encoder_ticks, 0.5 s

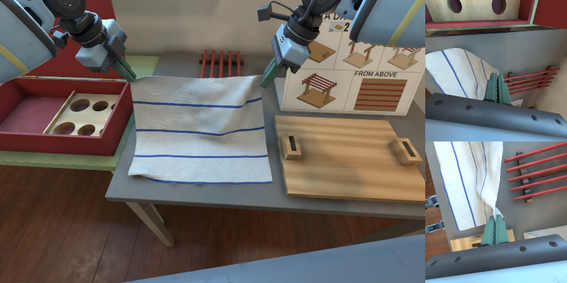R joints 128 40 -100 78 -67 73 -43, 611 -204 176, 5 35 -93, 98 -20 -2, 2. L joints 114 24 -75 62 87 -82 -80, 682 143 178, 18 -29 -94, 87 -41 29, 2. Torso joints 387. Base. Head -8 53. Camera 195 -10 502, 60 -8 -80, -14 -99 0
3502,2500,913,2938,1283,2880,1557,2,3348,2319,1200,2751,3041,1119,1138,2,387,0,0,2048,1958,2651

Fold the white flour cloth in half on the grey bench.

3466,2451,904,2849,1262,2875,1513,0,3338,2236,1189,2593,3024,1129,1060,0,388,0,0,2048,1957,2650
